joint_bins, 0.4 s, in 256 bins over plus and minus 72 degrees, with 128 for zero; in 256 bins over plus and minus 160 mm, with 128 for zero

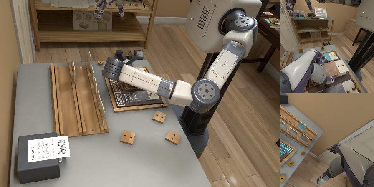R joints 92 41 -79 120 -118 92 -105, 520 -115 192, 0 0 -100, 100 0 0, 96, tips 15 -12 123, 21 106 124, 4 106 125, -13 107 122, -28 104 102. L joints 60 39 -62 80 119 -97 -38, 449 155 51, -64 -1 -77, 2 100 -2, 34, tips 15 -12 124, 15 -77 126, 6 -44 67, -10 -42 59, -22 -41 54. Torso joints 637. Camera 799 936 731, -33 -67 -67, -94 29 17

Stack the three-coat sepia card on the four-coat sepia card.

128 128 128 128 128 128 128 255 128 128 128 128 128 128 128 128 128 128 128 128 128 128 128 125 125 127 120 127 127 124 49 128 128 128 128 128 128 128 128 128 128 128 128 128 128 128 128
